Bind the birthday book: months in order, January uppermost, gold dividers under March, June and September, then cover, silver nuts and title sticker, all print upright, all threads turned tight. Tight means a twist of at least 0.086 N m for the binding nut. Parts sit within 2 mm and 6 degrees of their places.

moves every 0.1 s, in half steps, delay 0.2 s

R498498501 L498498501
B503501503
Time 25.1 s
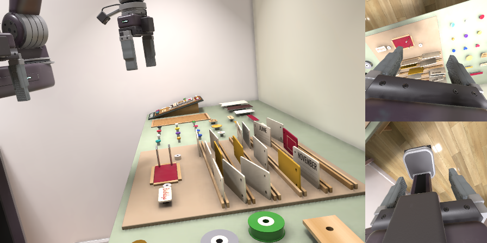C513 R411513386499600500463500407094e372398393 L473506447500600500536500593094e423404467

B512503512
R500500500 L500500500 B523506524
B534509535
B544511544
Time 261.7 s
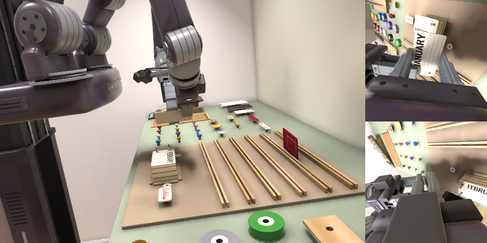C513 R499537435495571570505571429014e478431398 L490540438504570429494571570055e483430480

R518494458486488486500 L495502497505494506500
R524506456481482482500 L494502492507490515500
R528510455479478481500 L493504488510486523500
R529512454478478482500 L492504486514484527500
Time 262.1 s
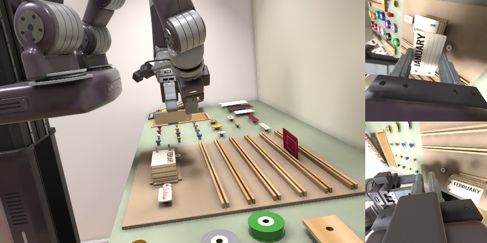C513 R502534426497576565515565425014e476427395 L490541437503572431489569572055e483430479

R528512455479478483500 L490504485517482528500
R526510456479478483500 L490506485517480525500
R526510456478476485500 L490506485517478525500
R526512456477476487500 L490504485517476525500
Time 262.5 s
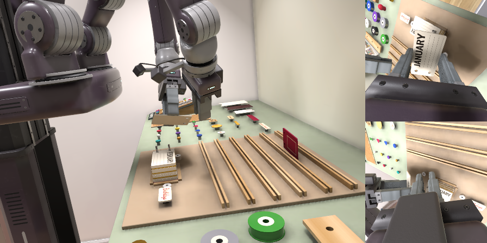C513 R509537416498585552537549421014e477427394 L488542433497579439467556576055e480428474

R529512456477476487500 L492504483517476522500
R529510456477474487500 L492504483519474521500
R527510453478474489500 L493504485521474519500
R527510453477474490500 L492504486519474518500
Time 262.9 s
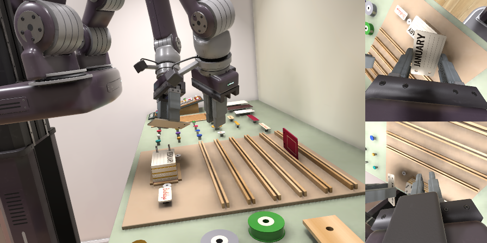C513 R516540405498593537556532423014e479428394 L487543429492586450445538574055e477427468

R529510454477474490500 L490504485520472515500
R529510454477472493500 L492506483521470514500
R527510453478472495500 L493506485520470512500
R528508455478472495500 L493504485519470511500
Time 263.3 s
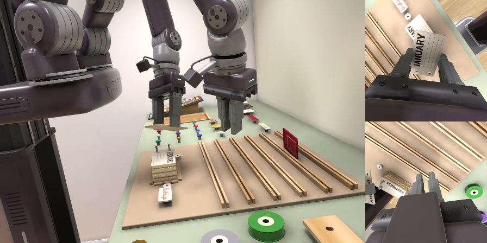C513 R523543393499598519575514435014e483431393 L485545425489592463424516563055e473426461

R528508455476474496500 L492504486520468509500
R523506464480478498500 L493504485521468507500
R514504476486484498500 L493504485521468504500
R509500485490490497500 L492504483520466502500
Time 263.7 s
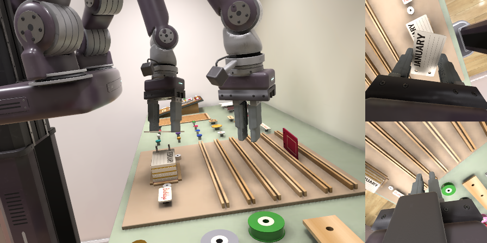C513 R530545384499600504586503450014e487434392 L485546421490596475411502545055e470427456

R501500494 L492504483518466501500
L495502484518466501500
L496504485519466498500
L494508487516466495500
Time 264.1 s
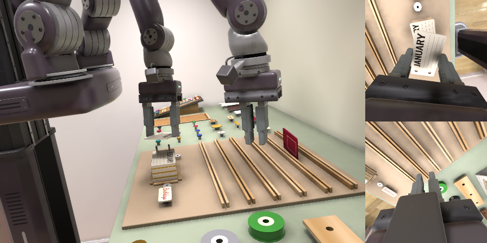C513 R531546381500600500589500454014e488434392 L484548418493599486403496525055e467429451

L494514487515468493500
L496518488511472494500
L497520492506480495500
L496516495505490496500
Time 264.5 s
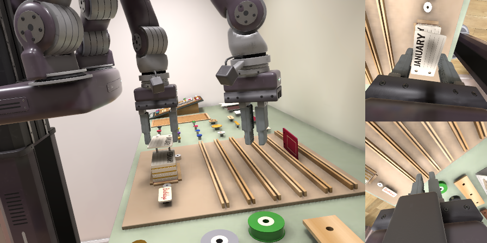C513 R531546381500600500589500454014e488434392 L483551414498600498400498498055e463434444

L497508500502496499500
L498502501
hold
hold
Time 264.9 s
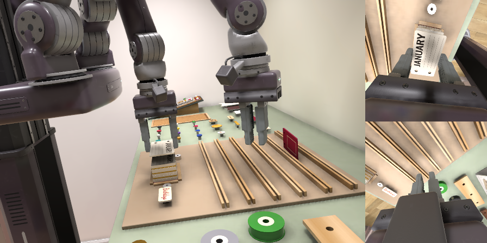C513 R531546381500600500589500453014e488434392 L483553413500600500400500493055e463436443

hold
L497502502
L497508502
L498516501
L498522501
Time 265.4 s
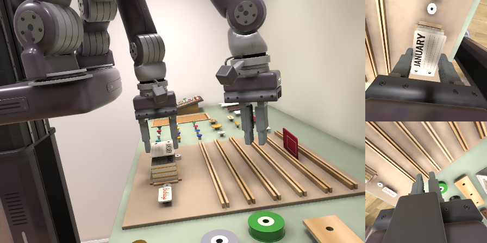C513 R531546381500600500589500453014e488434392 L483554413500600500400500493055e463436442

L497516502
L498506501
hold
L497498502500500500510
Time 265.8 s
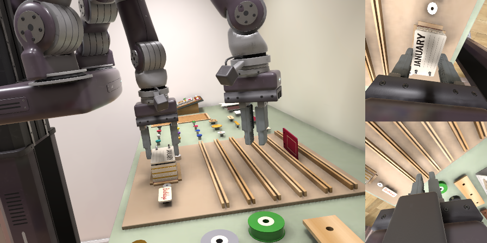C513 R531546381500600500589500453014e488434392 L483558413500600500400500493055e464439441

L497498502
hold
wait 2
L498498501500500500492
hold
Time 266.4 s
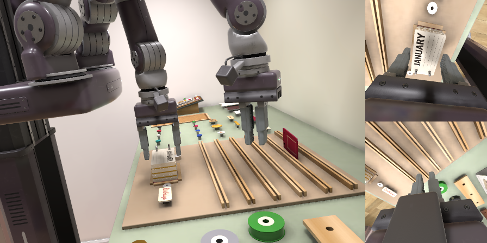C513 R531546381500600500589500453014e488434392 L483558413500600500400500493065e464439441

hold
hold
hold
R507498515500496500500 L498484501
R516498533500492500500 L498468504498502501500
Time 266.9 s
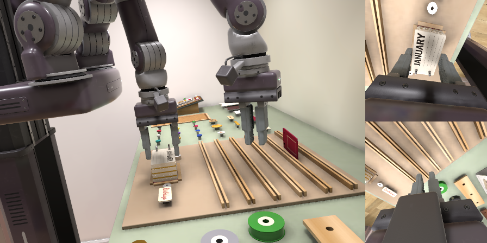C513 R531546381500600500589500453014e488434392 L483558413499600500400499493057e464439441

R530500558500486500500 L499456511495504504500
R542500579500480500500 L499450521491508507513
R548502589500478500500 L500458536482516512500
R552502594500478500500 L501470543474520513500
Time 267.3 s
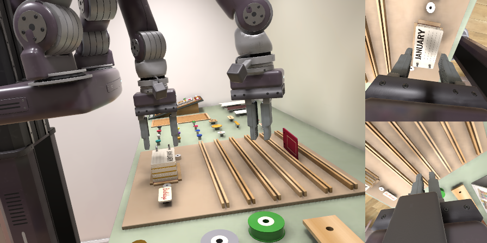C513 R538546393500600500593500463014e491437399 L483549415497600496400496496069e463432446

R552502594502476499500 L505476545472520510500
R552500591502476499500 L505478545469520506500
R551500590502478499500 L504478543467520503500
R547502588502478499500 L502478542468518498500
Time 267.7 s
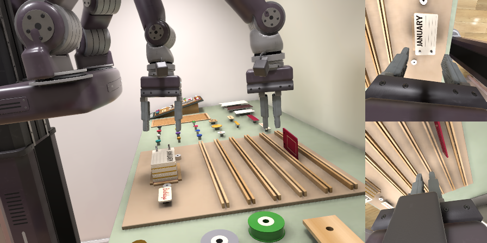C513 R548547411499600500597501478014e496441407 L484544424488597479401490511070e468426455

R543504580502480499500 L504478540468516492500
R538506570502484499500 L507478541468516489500
R527512550500488497500 L508478539468516485500
R518514532500492497500 L507478538468514482500
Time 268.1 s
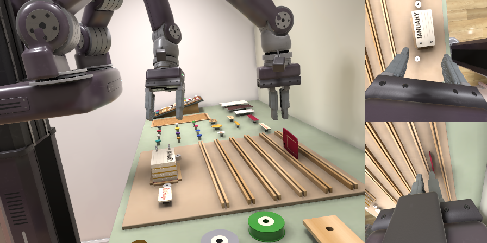C513 R558548429499600500600501493014e502449417 L485539433487590458403498525070e473422468

R508510517502496499500 L509478537471510477500
L510478535472508474500
L506482533477508475500
L505484529481506477500
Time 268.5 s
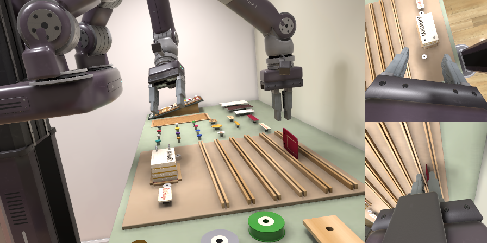C513 R562551435500600500600500498014e505455422 L487535441496579438407519531070e476421480

L504490518488504484500
L502496509
R499500498 L498498501499500498500
hold
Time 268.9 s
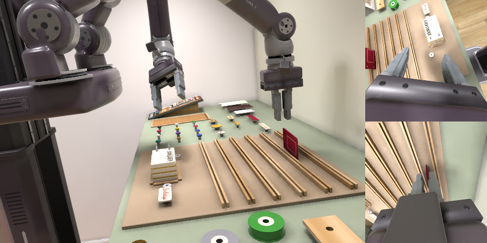C513 R562551435500600500600500498014e505455422 L488532447504571429412536531070e478422489

hold
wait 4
L499500498
hold
hold
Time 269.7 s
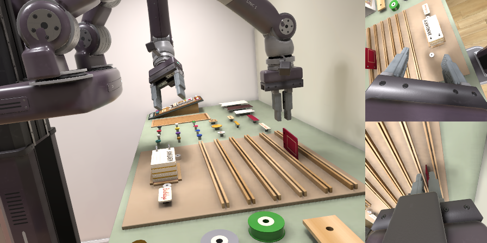C513 R562551435500600500600500498014e505456422 L488532447504570429412536531070e479422489

R497498500
hold
R498500494
R498506484
R498516481
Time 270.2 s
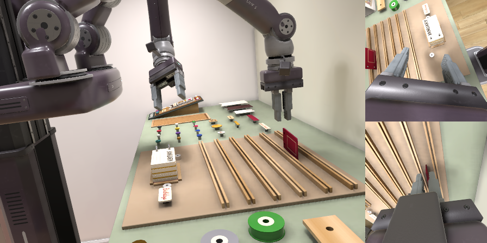C513 R562551435500600500600500498014e505455422 L488532446504570429412536531070e479422489

R497528487
R498534494499500498500
R499532498
R497526500
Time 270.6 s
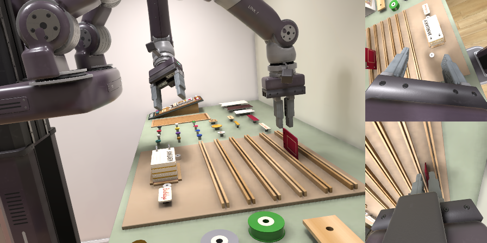C513 R562557431500600500600500498014e506459420 L488532446504570429412536531070e479422489

R497514500
R497504500
hold
R498498501500500500486
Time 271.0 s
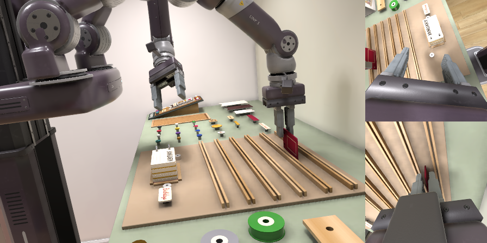C513 R561561431500600500600500498014e506462420 L488532446504570429412536531070e479422489

hold
hold
hold
hold
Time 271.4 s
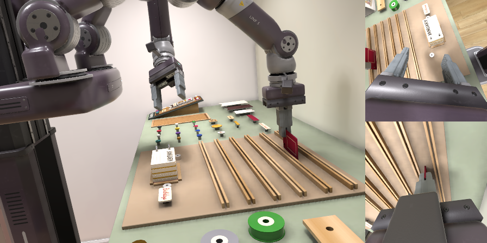C513 R561561431500600500600500498002e506462420 L488532446504570429412536531070e479422489

hold
R497482500 L497498500501504494500
R497460500 L497498500500508490500
R497434500 L497498500500516484500
R497418500 L498498501503522478500
R492426499501504502500 L497498500503524475500
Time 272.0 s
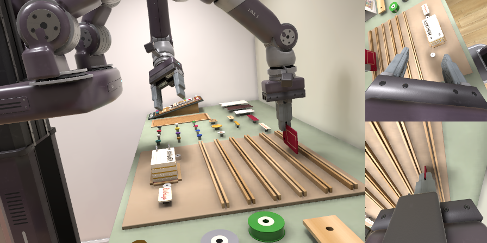C513 R561553431501600500600499498002e505456420 L488532446505570429417543537070e478422489

R483446501505508503500 L497498500502526473500
R471470502509518505500 L497498500502528473500
R460488504512526508500 L498498501502526473500
R453496505515530509500 L498500501502526473500
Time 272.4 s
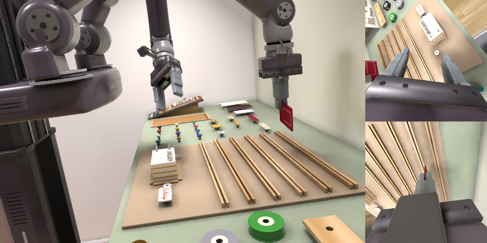C513 R559541431500600503600501493002e502448419 L488532446505571429434555551070e477422489

R448498505515532509500 L497498500502526473500
R447498504514532512500 L497498500502526473500
R447496504516532513500 L497498500502526473500
R450498504516532513500 L500498500502526473500
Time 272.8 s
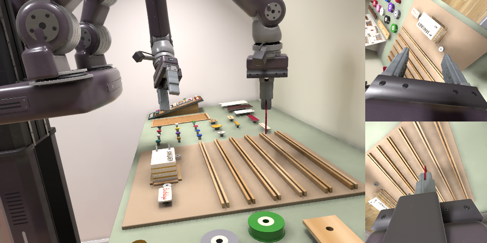C513 R549541432495599514595509470002e498442416 L488532446505571429458566563070e477422489

R450498504514532512500 L497498500503526475500
R448496505514532512500 L497498500503522478500
R448496505516532513500 L497498500502518483500
R448496505515532516500 L498498501501510489500
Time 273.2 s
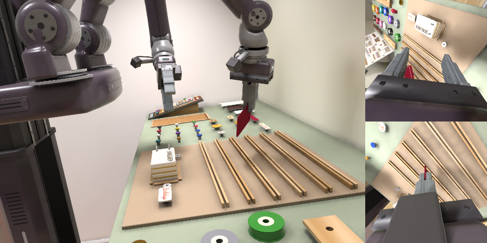C513 R538541433491596526584522450002e494437413 L488532446505571430485570570070e475422489

R450496504515530516500 L498500501501504494500
R450496504514530514500
R450498504514530514500
R450496504515530516500
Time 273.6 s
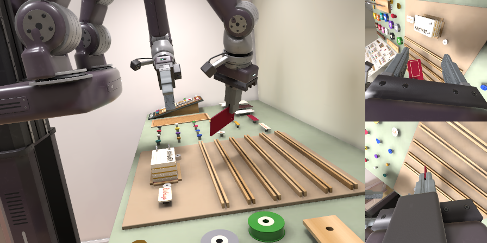C513 R527540434489591540566537434002e490434409 L488532446505571430495570571070e475422489

R451496506515530516500
R451496506515530516500
R450496504515528516500 L499500498
R451496503515528516500 L498504494
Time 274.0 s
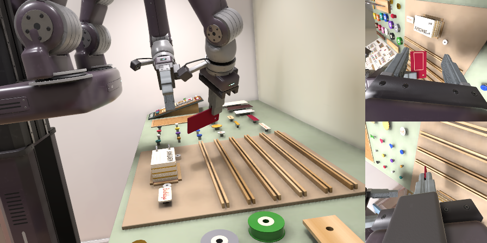C513 R515540435490584554541553425002e485432405 L488532446505571430495570571070e475422489

R453496505517528518500 L498508491
R453494505515526516500 L500512487
R455496505514524514500 L499514486
R464496503512520511500 L498512488
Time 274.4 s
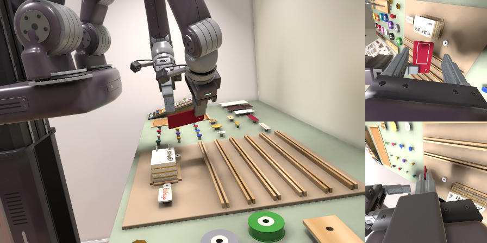C513 R506539436492577564520564426002e482431402 L488533445505571430495570571070e476423488

R476496501509514508500 L500508490
R487498503 L499504493
R494500502
hold
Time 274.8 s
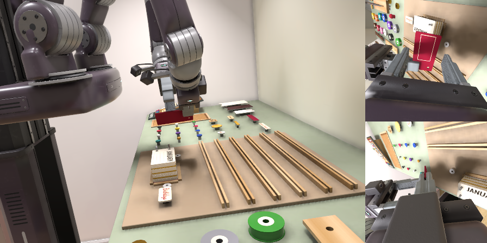C513 R499538436496571570505570429002e479432399 L488536442505571430495570571070e477426485

R498498501500500500500
hold
hold
L502504496
L505510491497500500500
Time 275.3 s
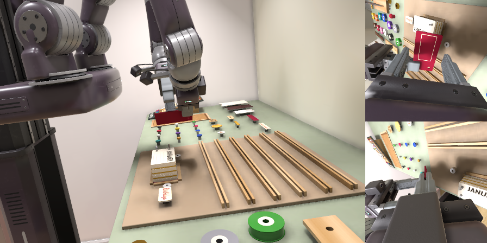C513 R499538436495571570504571429002e480432398 L488536442505571430495570571070e477426485

L504514486
L505516483
L502514486
L500508490
